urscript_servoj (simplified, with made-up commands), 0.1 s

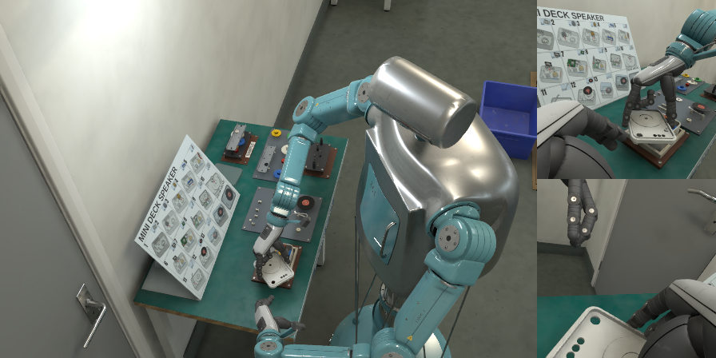R joints 32 44 -69 109 25 -43 60, 387 -96 885, -10 33 -94, 95 30 0, 55, tips 15 -1 125, 15 93 127, 6 45 62. L joints 37 22 -37 66 94 -82 -28, 398 85 938, -64 -37 -67, -50 86 0, 96, tips 15 12 123, 21 -106 124, 4 -106 125. Torso joints 428. Base. Camera 556 856 2367, -12 -65 -75, -97 25 -6
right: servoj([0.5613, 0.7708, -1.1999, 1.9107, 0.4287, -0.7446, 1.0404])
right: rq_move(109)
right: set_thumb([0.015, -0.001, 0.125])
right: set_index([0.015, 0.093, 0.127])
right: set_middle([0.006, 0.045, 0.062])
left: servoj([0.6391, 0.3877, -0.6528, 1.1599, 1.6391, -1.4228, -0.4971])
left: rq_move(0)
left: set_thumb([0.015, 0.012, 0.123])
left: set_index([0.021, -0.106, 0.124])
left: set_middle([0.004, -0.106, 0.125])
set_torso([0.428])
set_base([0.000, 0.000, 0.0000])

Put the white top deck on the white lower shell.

right: servoj([0.4565, 0.7784, -1.1217, 1.9895, 0.2558, -0.8553, 1.2349])
right: rq_move(150)
right: set_thumb([0.015, 0.012, 0.127])
right: set_index([0.016, 0.082, 0.128])
left: servoj([0.6396, 0.3882, -0.6529, 1.1616, 1.6389, -1.4231, -0.4955])
set_base([0.000, 0.000, -0.0001])
